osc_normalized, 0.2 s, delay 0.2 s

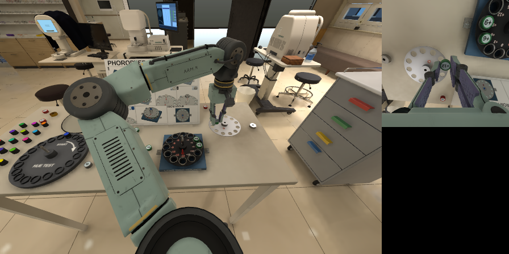R 647 -123 92, 1 0 -100, -13 99 0, 22. Base. Camera 238 -2 434, 72 -2 -69, -3 -100 0

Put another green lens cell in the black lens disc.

[-0.231, 0.163, -0.013, -0.003, -0.007, -0.035, 0.80, 0.000, 0.000, 0.000]
